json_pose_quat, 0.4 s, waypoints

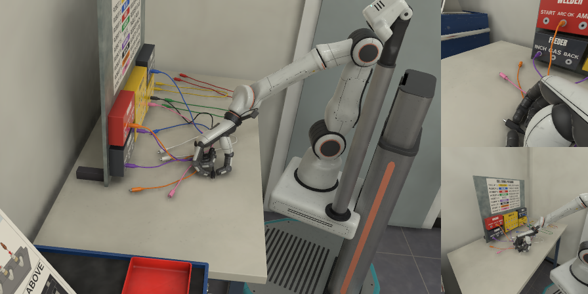R 350 331 -1, -32 39 -86, 77 64 0, 5, tips 24 48 155, 25 85 157, 9 62 105, -14 57 94, -30 55 84. Base. Camera -102 1474 918, 30 -78 -55, -90 -42 11
{"arm": {"position": [0.350, 0.331, -0.001], "rotation": [0.236, -0.410, -0.874, -0.112], "gripper": 0.005, "thumb": [0.024, 0.048, 0.155], "index": [0.025, 0.085, 0.157], "middle": [0.009, 0.062, 0.105], "ring": [-0.014, 0.057, 0.094], "little": [-0.030, 0.055, 0.084]}, "base": [0.000, 0.000, 0.000]}

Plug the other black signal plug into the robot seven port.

{"arm": {"position": [0.349, 0.331, -0.004], "gripper": 0.001, "thumb": [0.025, 0.048, 0.154], "index": [0.026, 0.082, 0.156], "middle": [0.009, 0.062, 0.106], "little": [-0.030, 0.055, 0.085]}}
